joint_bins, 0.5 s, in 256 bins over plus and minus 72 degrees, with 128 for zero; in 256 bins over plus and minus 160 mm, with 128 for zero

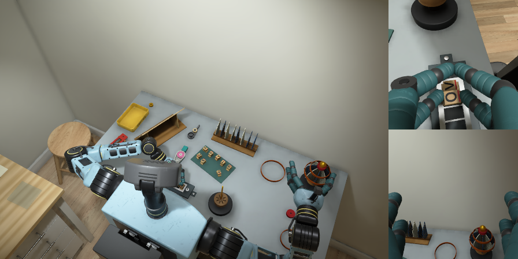R joints 18 45 60 140 -99 93 -78, 369 -389 458, 98 19 -9, 18 -98 -7, 112, tips 19 -66 131, 19 66 131, -19 66 131, -19 -66 131. L joints 21 65 -41 131 97 -61 36, 315 86 67, -11 -72 -68, -99 15 0, 0, tips 19 7 130, 19 -6 130, -19 -18 131, -19 15 131. Torso joints 699. Base. Camera -239 -302 1366, 52 29 -80, 47 -88 -1

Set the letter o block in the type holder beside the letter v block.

128 128 128 128 128 128 128 255 128 128 128 128 128 128 128 128 128 128 128 128 127 127 126 126 126 129 126 0 128 128 128 128 128 128 128 128 128 128 128 128 128 128 128 128
